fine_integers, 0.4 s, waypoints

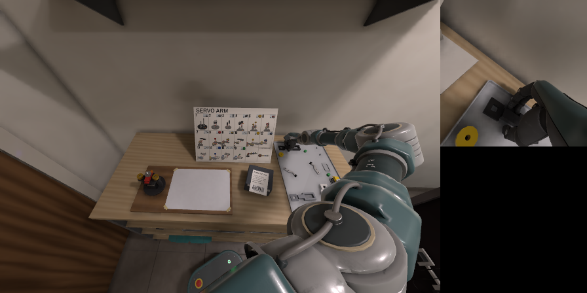R 417 -676 19, 0 0 -100, 85 -52 0, 30, tips 15 24 125, 23 69 126, 6 69 125, -10 40 66, -22 40 60. Base. Head -29 50. Camera 119 -44 701, 56 -31 -77, -49 -87 0
41722,-67555,1890,27363,15367,40,2994,1472,2408,12458,2346,6857,12582,624,6948,12513,-965,4028,6621,-2157,3961,5971,0,0,0,-5070,8714

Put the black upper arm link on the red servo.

41636,-67507,1643,27399,15559,3,2679,1517,2734,12454,2349,6493,12574,624,6748,12514,-976,3980,6569,-2143,3961,5975,12,-2,2,-5058,8721
